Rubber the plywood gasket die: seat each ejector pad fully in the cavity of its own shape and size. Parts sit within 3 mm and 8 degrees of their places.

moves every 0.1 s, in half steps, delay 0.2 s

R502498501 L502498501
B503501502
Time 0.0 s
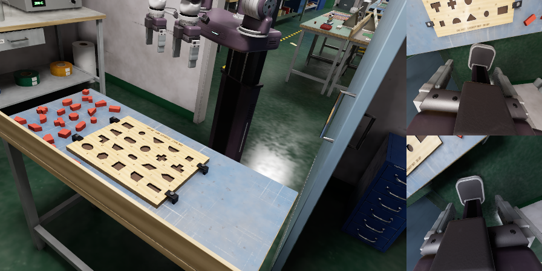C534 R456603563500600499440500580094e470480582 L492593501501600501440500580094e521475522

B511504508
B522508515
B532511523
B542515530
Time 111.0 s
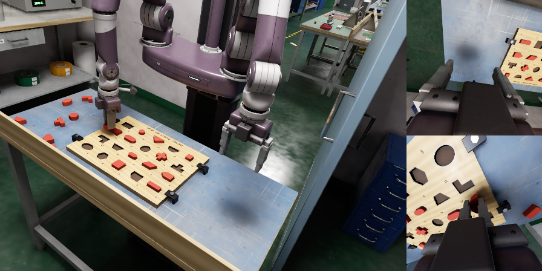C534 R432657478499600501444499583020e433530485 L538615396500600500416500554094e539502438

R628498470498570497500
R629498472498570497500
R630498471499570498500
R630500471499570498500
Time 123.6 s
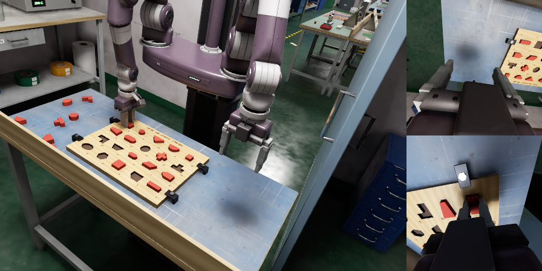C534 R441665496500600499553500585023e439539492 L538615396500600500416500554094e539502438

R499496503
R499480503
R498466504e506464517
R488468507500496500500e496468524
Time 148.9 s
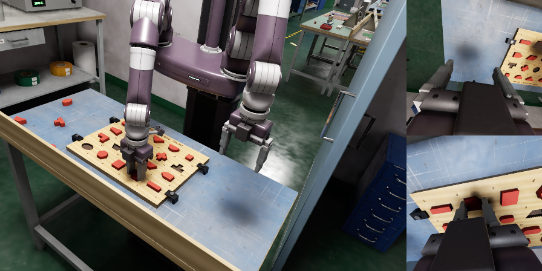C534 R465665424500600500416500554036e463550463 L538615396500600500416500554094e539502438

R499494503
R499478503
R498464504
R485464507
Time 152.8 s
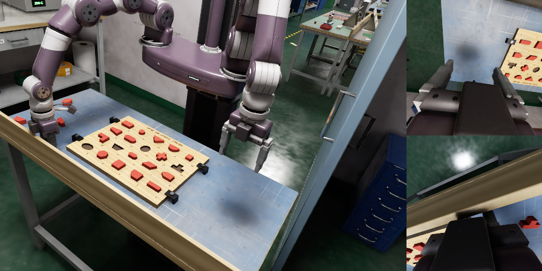C534 R385668447500600500428500570033e412554479 L538615396500600500416500554094e539502438

R501496502500500500490
R501478502500500500490
R502460503
R515454505500498500500
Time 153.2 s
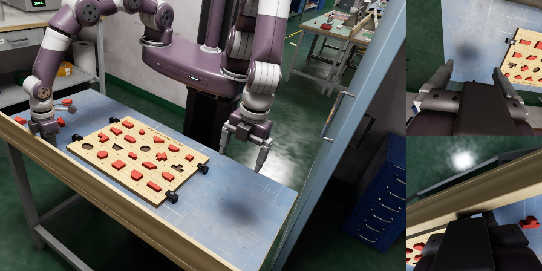C534 R385667447500600500428500570032e412554479 L538615396500600500416500554094e539502438

R534460509
R560470513500496500500
R582480515500494500500
R609490520502492499500
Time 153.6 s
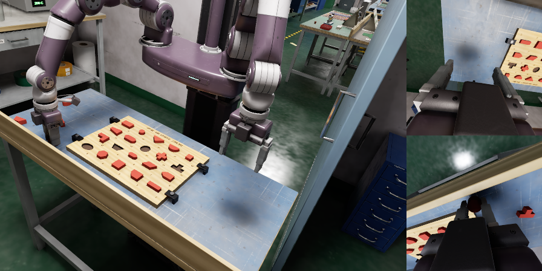C534 R390659448500600500428500569032e414546480 L538615396500600500416500554094e539502438

R625494524502490499500
R631498525499490498500
R632498524499492498500
R632498524501492497500
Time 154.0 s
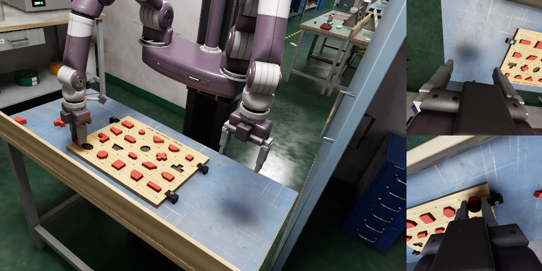C534 R413657452499600500423499564032e426537478 L538615396500600500416500554094e539502438

R631500525501490497500
R631500525501490497500
R628502524502492499500
R614504524506492499500
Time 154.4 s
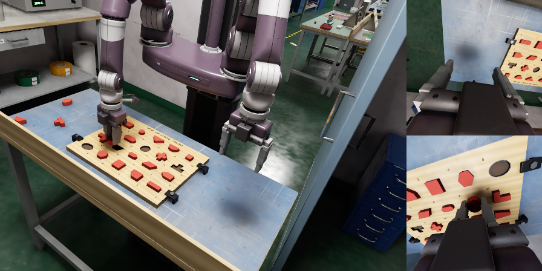C534 R441657456499600500419500559032e443533475 L538615396500600500416500554094e539502438

R593508520510492496500
R563510515512494497500
R539512509512498497500
R518508506
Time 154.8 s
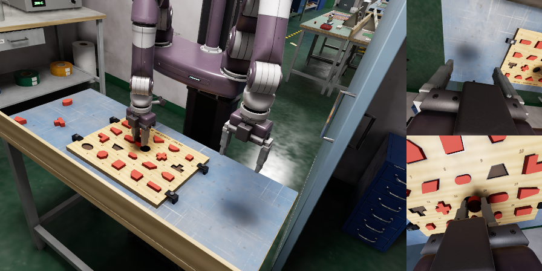C534 R463658461500600505416497555032e461533473 L538615396500600500416500554094e539502438

hold
hold
hold
hold
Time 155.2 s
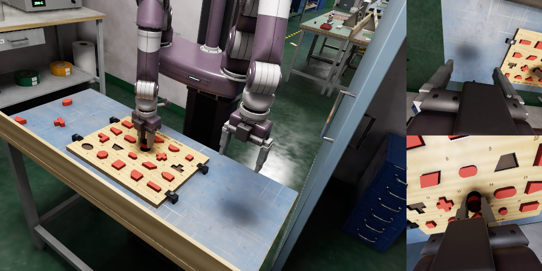C534 R466660461501600509416496554032e465535472 L538615396500600500416500554094e539502438

hold
hold
R498500504
hold
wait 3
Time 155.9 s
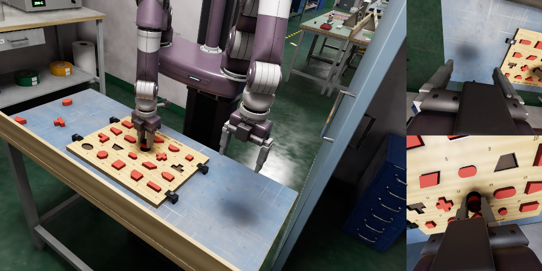C534 R466660461501600509416496554032e465535472 L538615396500600500416500554094e539502438

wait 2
R498508501
R497516499
R497516499
R498510501
R498504501
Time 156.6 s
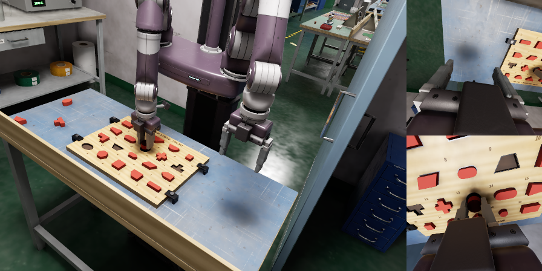C534 R466662461501600509416496554032e464537471 L538615396500600500416500554094e539502438

R499502498
R499502498
R498506501
R499508503488500500500
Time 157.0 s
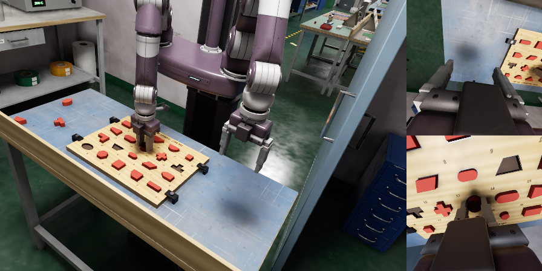C534 R466663461501600509416496554032e464538470 L538615396500600500416500554094e539502438

R500510504480500503500
R500506504485500502500
hold
R499502503
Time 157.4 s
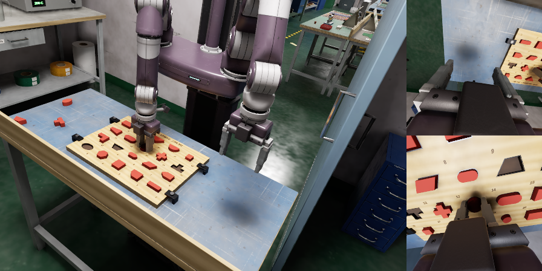C534 R466665461501600504416498554032e465539471 L538615396500600500416500554094e539502438

hold
R499502503500500500513
R499500503
R499494503
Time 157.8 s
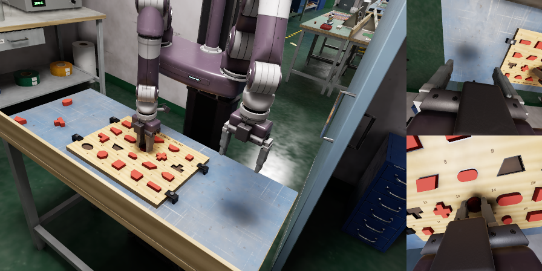C534 R466665461500600500416500554032e465539471 L538615396500600500416500554094e539502438

R499478503
R498464504e500466496 Le500500500
R487466510e491466489 Le500502500
R475476520500498500500e478476490 Le501502502
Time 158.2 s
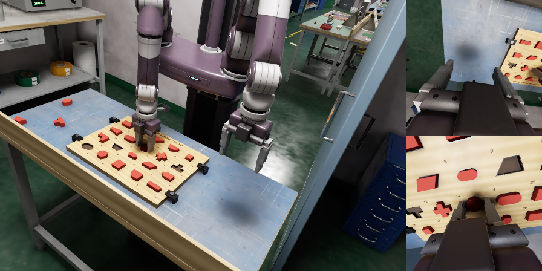C534 R466664461500600500416500554045e465537471 L538615396500600500416500554094e539502438

R452486537e456484501
R433492551500498500500e435490505 Le501500502
R413496565500498500500
R402496573500498500500
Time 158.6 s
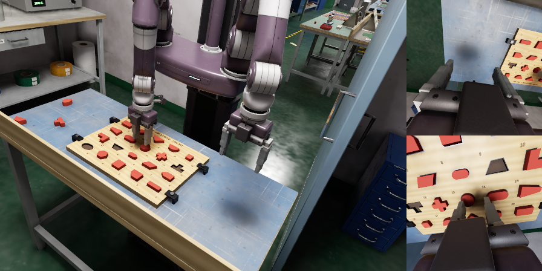C534 R460658465500600500415500553045e460532470 L538616396500600500416500554094e539502438

R395498577500498500500
R393500578500496500500
R393500578
R395498577499498503500
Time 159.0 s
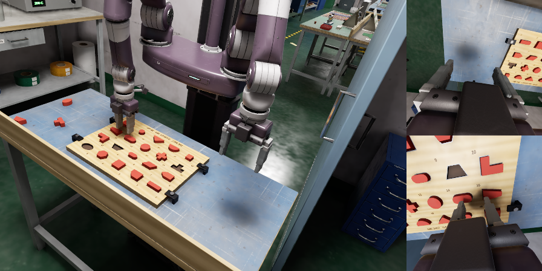C534 R440658479501600500415501552045e438531475 L538615396500600500416500554094e539502438

R395498577501498502500
R395500577502496503500
R392500576
R394500575501498502500
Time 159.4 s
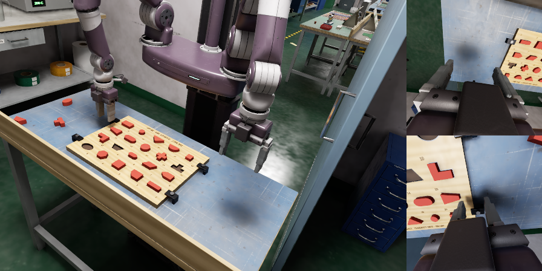C534 R418658495501600499414502550045e413531491 L538615396500600500416500554094e539502438

R394500575501498502500
R392500576501496502500
R391500575
R394502573500498500500e475516577 Le499500498
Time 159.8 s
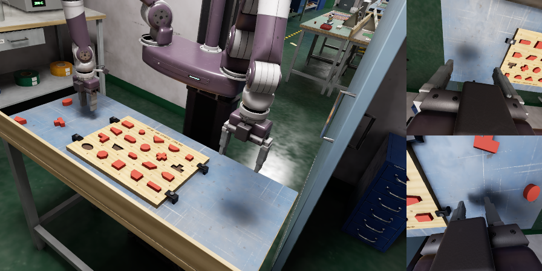C534 R395658511501600499413501548045e398531512 L538615396500600500416500554094e539502438

R405502563498498501500
R423504555
R449508539501498502500
R470510523
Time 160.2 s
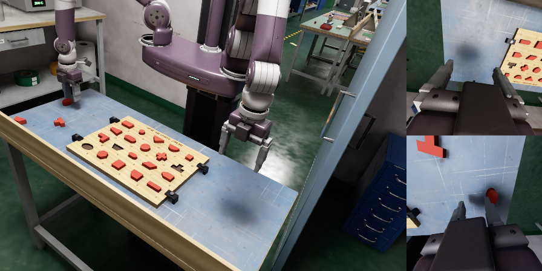C534 R374659525501600499411501546045e392534529 L537615396500600500416500554094e539502438

R487506510
hold
R501498502
hold
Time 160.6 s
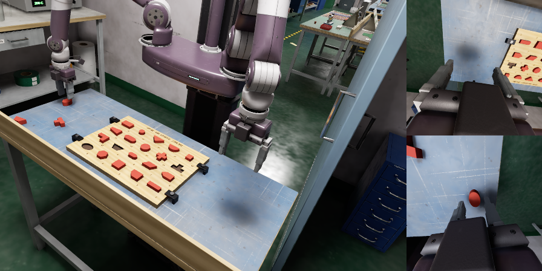C534 R367660531501600499411501546045e389537533 L537615396500600500416500554094e539502438

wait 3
R502498499
hold
hold
R503498501
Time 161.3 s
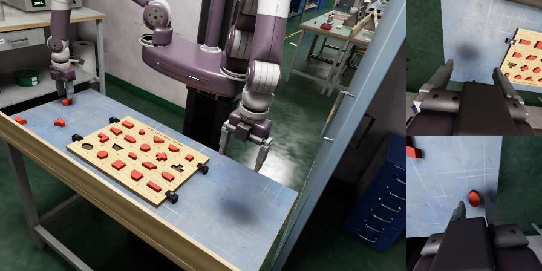C534 R366660531500600500411500546045e389537533 L538615396500600500416500554094e539502438

hold
R503500501
R501512502
R502524503
R502530503
R501528502501500502492
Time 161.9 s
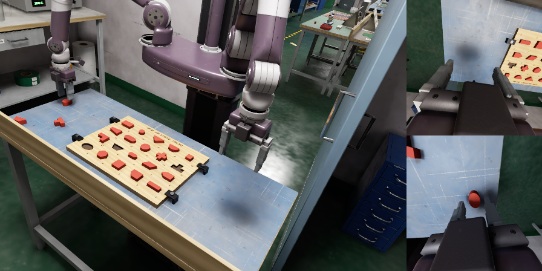C534 R366662531500600500411501546045e389538533 L538615396500600500416500554094e539502438

R503518501
R502508499500500500460
hold
hold
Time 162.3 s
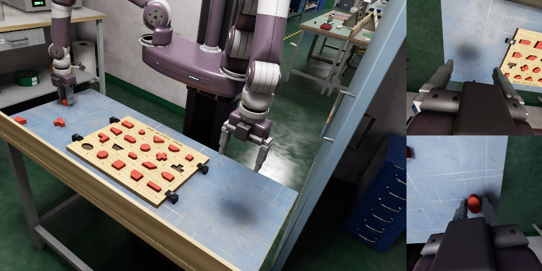C534 R367667531500600500411500546029e388544533 L537615396500600500416500554094e539502438

hold
R501496502
R503480501
R503460498
R510454489500508500500
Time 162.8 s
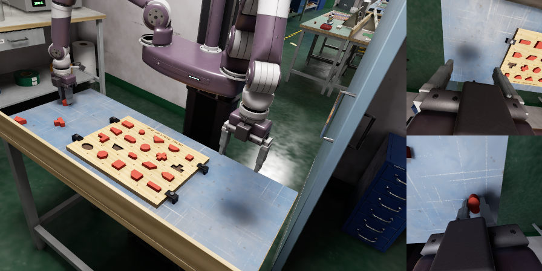C534 R366667531500600500411500546026e387544533 L538615396500600500416500554094e539502438

R519460477500518500500
R531472455500532500500
R542480431500546500500
R554488412500556500500
